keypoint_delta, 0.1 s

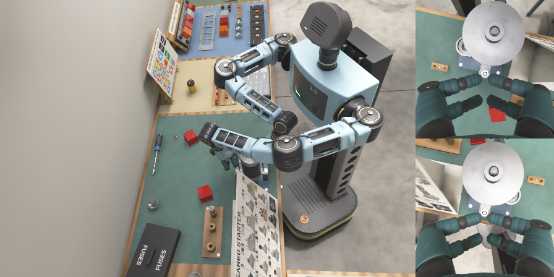R 62 1167 734, -31 95 -4, -14 0 99, 7, tips 19 -11 109, 19 11 109, -19 11 109, -19 -11 109. L -78 1167 736, 31 95 5, 14 1 -99, 7, tips 19 12 109, 19 -12 109, -19 -11 109, -19 11 109. Base. Camera 2124, -13 80 59, 99 16 0

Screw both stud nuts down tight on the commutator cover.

R497500507505501497502501483t500505500i500495500m500495500r500505500 L502501493500499517497499502t500495500i500505499m500505500r500495500 B500500500
